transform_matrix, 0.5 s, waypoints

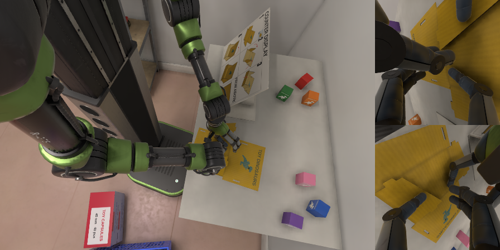R 310 -44 44, 20 58 -79, 26 75 61, 44, tips 0 -31 146, 12 30 147, -12 30 147. L 353 17 36, 68 -25 -69, -65 24 -72, 43, tips 0 30 145, 12 -30 147, -12 -30 147. Base. Camera 255 -287 844, -12 37 -92, 94 35 2
right matrix: -0.944 0.259 0.202 0.310 0.329 0.746 0.579 -0.044 -0.001 0.613 -0.790 0.044; gripper: 0.044; thumb: 0.000 -0.031 0.146; index: 0.012 0.030 0.147; middle: -0.012 0.030 0.147
left matrix: -0.346 -0.647 0.680 0.353 -0.938 0.239 -0.250 0.017 -0.001 -0.724 -0.689 0.036; gripper: 0.043; thumb: 0.000 0.030 0.145; index: 0.012 -0.030 0.147; middle: -0.012 -0.030 0.147
base: 0.000 0.000 0.000

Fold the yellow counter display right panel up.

right matrix: -0.944 0.259 0.203 0.312 0.329 0.745 0.581 -0.071 0.000 0.615 -0.789 0.072; gripper: 0.046; thumb: 0.000 -0.033 0.146; index: 0.012 0.031 0.147; middle: -0.012 0.031 0.147
left matrix: -0.344 -0.654 0.674 0.349 -0.939 0.238 -0.248 0.019 0.002 -0.718 -0.696 0.026; gripper: 0.078; thumb: 0.000 0.064 0.144; index: 0.012 -0.031 0.147; middle: -0.012 -0.031 0.147
